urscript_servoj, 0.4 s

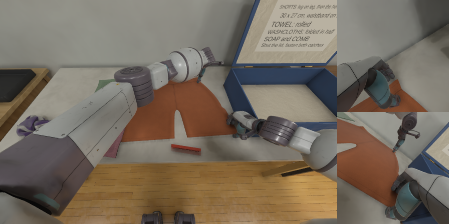R joints 19 77 -26 133 24 -54 60, 512 -349 22, 4 -3 -100, 100 7 4, 56, tips 21 20 153, 30 96 154, 6 96 154. L joints 95 -8 -86 41 39 -62 66, 933 -211 30, 0 0 -100, -100 -8 0, 56, tips 21 -20 153, 30 -96 155, 6 -97 154. Torso joints 472. Base. Head 0 54. Camera 193 0 623, 58 0 -81, 0 -100 0
servoj([0.3396, 1.3459, -0.4609, 2.3226, 0.4122, -0.9464, 1.0407]) # right
rq_move(135) # right
set_thumb([0.021, 0.020, 0.153]) # right
set_index([0.030, 0.096, 0.154]) # right
set_middle([0.006, 0.096, 0.154]) # right
servoj([1.6668, -0.1367, -1.4930, 0.7218, 0.6783, -1.0773, 1.1469]) # left
rq_move(135) # left
set_thumb([0.021, -0.020, 0.153]) # left
set_index([0.030, -0.096, 0.155]) # left
set_middle([0.006, -0.097, 0.154]) # left
set_torso([0.472])
set_base([0.000, 0.000, 0.0000])
set_head([0.0007, 0.9499])

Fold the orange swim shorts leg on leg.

servoj([0.3381, 1.3387, -0.4644, 2.3168, 0.4053, -0.9444, 1.0386]) # right
rq_move(134) # right
set_thumb([0.022, 0.020, 0.153]) # right
set_index([0.030, 0.097, 0.155]) # right
servoj([1.6631, -0.1395, -1.4933, 0.7150, 0.6756, -1.0723, 1.1464]) # left
set_middle([0.006, -0.096, 0.154]) # left
set_base([0.000, 0.000, 0.0002])
set_head([0.0007, 0.9524])
